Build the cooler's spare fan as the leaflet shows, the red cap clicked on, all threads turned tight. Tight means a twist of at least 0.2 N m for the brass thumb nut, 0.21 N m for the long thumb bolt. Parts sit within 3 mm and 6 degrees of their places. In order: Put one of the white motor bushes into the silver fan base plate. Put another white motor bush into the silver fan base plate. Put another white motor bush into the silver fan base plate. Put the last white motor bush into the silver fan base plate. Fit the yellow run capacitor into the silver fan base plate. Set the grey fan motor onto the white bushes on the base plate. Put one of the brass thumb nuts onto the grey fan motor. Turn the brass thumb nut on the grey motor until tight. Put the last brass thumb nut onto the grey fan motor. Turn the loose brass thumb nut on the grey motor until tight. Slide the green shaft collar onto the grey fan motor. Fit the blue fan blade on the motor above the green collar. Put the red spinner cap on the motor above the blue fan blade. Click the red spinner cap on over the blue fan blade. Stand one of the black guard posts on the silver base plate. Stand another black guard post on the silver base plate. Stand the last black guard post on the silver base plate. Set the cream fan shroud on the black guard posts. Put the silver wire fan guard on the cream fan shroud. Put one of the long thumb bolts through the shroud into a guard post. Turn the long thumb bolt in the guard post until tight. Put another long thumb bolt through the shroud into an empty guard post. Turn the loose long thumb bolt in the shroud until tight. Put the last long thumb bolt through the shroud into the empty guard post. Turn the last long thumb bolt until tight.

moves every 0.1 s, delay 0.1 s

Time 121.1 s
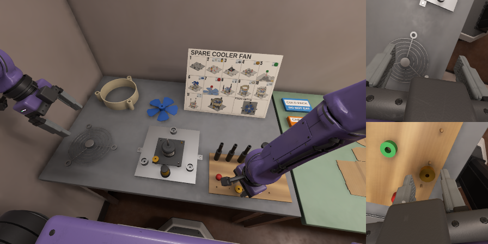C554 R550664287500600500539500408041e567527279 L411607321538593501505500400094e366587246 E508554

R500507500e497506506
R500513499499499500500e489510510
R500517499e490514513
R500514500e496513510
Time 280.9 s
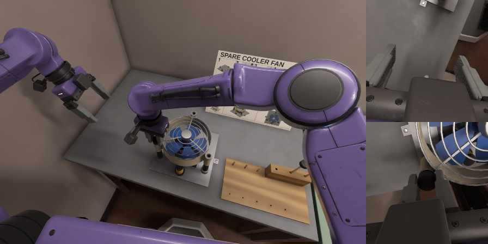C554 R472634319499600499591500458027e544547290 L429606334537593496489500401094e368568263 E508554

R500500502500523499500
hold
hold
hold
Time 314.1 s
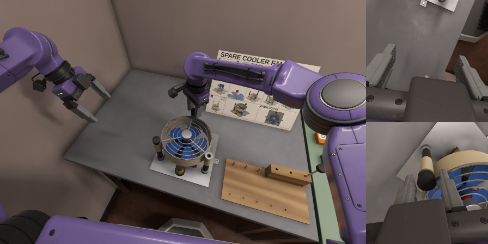C554 R507633353500600500565500424038e565558295 L429606334538593496489500401094e369568263 E508554

R500500500500430500500e508517502
R500499500500430500500
R500500500500430500500e506519502
R500500500500429500500
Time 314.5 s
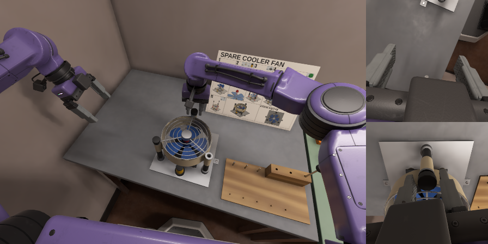C554 R507633353500600500600500501038e568564296 L429606334538593496489500401094e369568263 E508554

R500500500500429500500e505519501
R500500500500430500500
R500500500500430500500e502517501
R500500500500430500500
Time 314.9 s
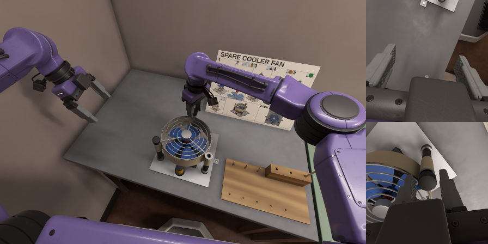C554 R507633353500600500563500577038e569570297 L429606334538593496489500401094e369568263 E508554

R500500500500430500500e502517501
R500500500500430500500
R500501499500430500500e501518499
R500500500501430500500
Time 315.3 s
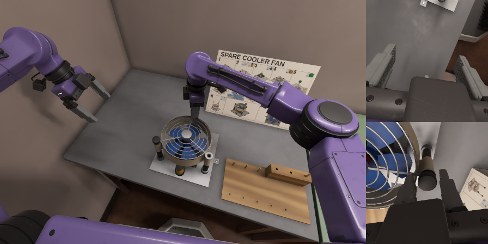C554 R507633353500600500482500598038e570575297 L429606334537593496489500401094e369568263 E508554

R500500499501430500500e499517500
R500500500500430500500
R500500500500429500500e497516499
R500500500500429500500
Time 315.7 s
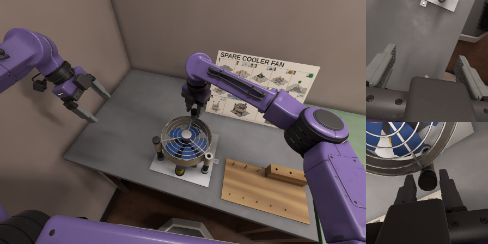C554 R507634353500600500413500550038e570582296 L429607334538593496489500401094e369568263 E508554

R500500500500430500500e497516498
R500500499500430500500
R500500500500430500500e496514498
R500500500500430500500
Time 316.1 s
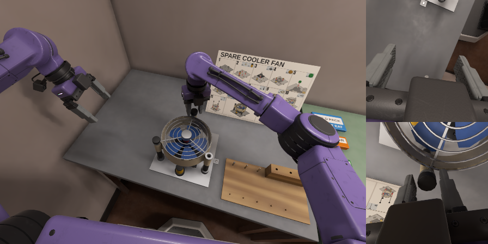C554 R507633353500600499406500466038e568586296 L429606334538593496489500401094e369568263 E508554

R500501500500432500500e494517497
R501500500500446500500
R500500500500462500500e496513497
R501500500500475500500
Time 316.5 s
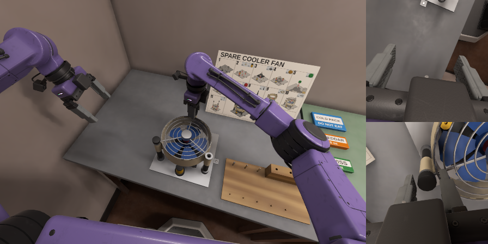C554 R507634353500600499461500408038e567591295 L429606334538593496489500401094e369568263 E508554

R500500500500479500500
R500500500500479500500e496508498
R498499499500478500500e485525493
R499500499500482500500e477536489
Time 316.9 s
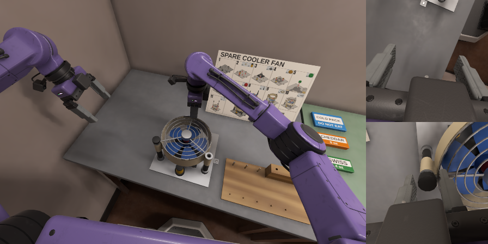C554 R507633353500600500490500400038e566593295 L429606334538593496489500401094e369568263 E508554

R501501499
hold
hold
hold
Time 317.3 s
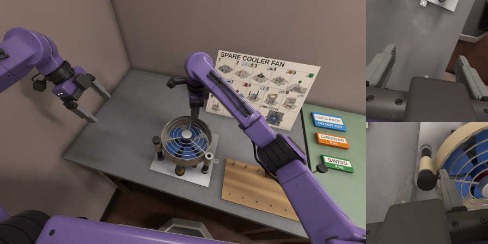C554 R507633353500600500506500400038e560602292 L429606334538593496489500401094e369568263 E508554

hold
R499500500500523500479
R499500500500547500500
R499500499500565501500e515481506
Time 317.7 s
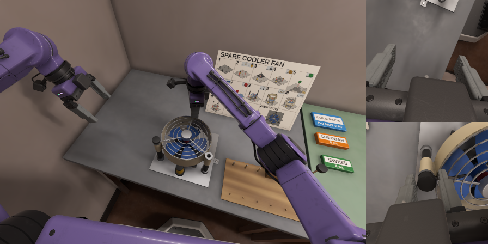C554 R508633353501600500501500400028e560602292 L429606334538593496489500401094e369568263 E508554

R500500500500568500500
R500500500500568500500
R500500500500568500500e508487503
R500500500500568500500
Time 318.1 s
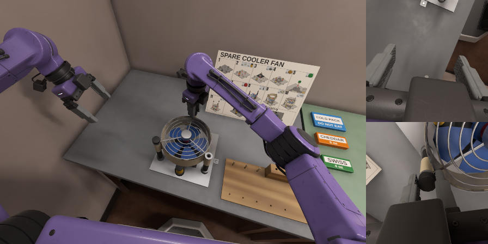C554 R507634353500600500428500431027e565595295 L429606334537593496489500401094e368568263 E508554

R500500500500568500500e505490502
R500500500500568500500
R500500500500568500500e504489502
R500500500500568500500e504488502
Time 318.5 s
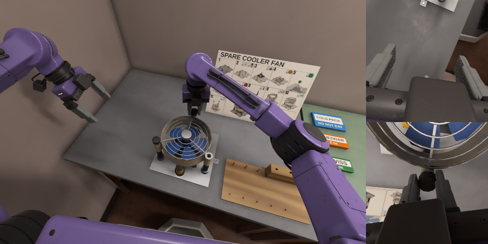C554 R507634353500600500400500508027e567591295 L429606334537593496489500401094e369568263 E508554

R500500500500568500500e503491501
R501500500500569500500
R501500500500569500500e504488501
R501500500500568500500
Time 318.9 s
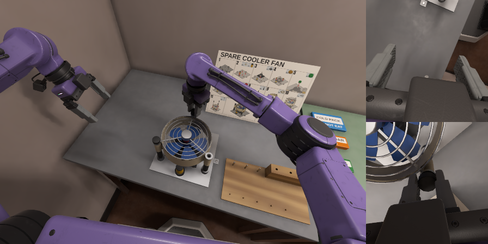C554 R507634353500600500440500580027e569587296 L429606334538593496489500401094e369568263 E508554

R501500500500568500500e503487501
R501500500500568500500e502488501
R501500500500568500500
R501500499500568500500e501488501
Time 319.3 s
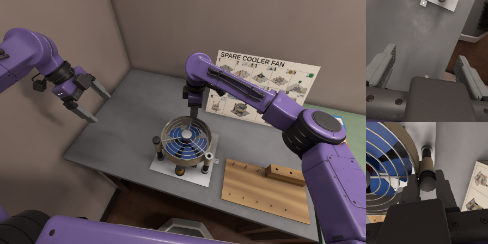C554 R507634353500600500520500598027e570582296 L429606334538593496489500401094e369568263 E508554

R501500499500568500500
R501500499500568500500e500488501
R501500499500568500500
R501500499500568500500e498486501
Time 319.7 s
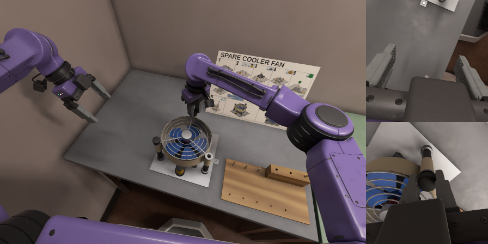C554 R507634353500600500586500551027e570577296 L429607334538593496489500401094e369568263 E508554

R501500499500568500500
R500500499500568500500e497485500
R500500499500568500500
R500500499500568500500e498488499
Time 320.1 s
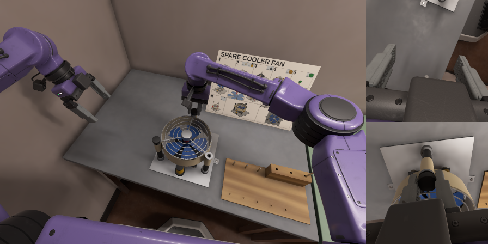C554 R507633353500600500595500469027e569571297 L429606334538593496489500401094e369568263 E508554

R500500499500568500500
R500500499500568500500e496486499
R500500499500565500500e492478498
R500500499500545500500
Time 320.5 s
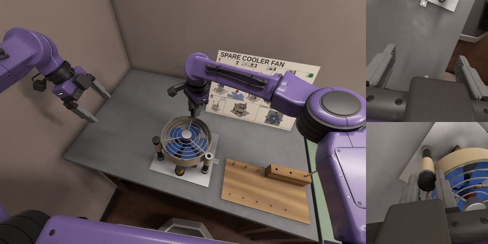C554 R507634353500600500541500409027e568566296 L429606334538593496489500401094e369568263 E508554

R500500499500523500500
hold
hold
hold
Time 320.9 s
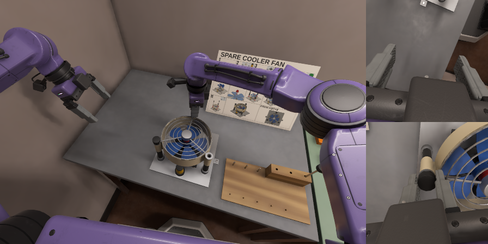C554 R507634353500600500503500400027e567561296 L429606334538593496489500401094e369568263 E508554

R501500499500501500511
hold
hold
hold
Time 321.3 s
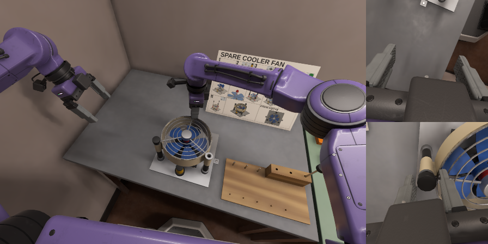C554 R507634353500600500502500400038e567561296 L429606334538593496489500401094e369568263 E508554

R501498501
R505490502500498500500e500489498
R513481502500496500500e505481495
R530480502500492500500e520481492
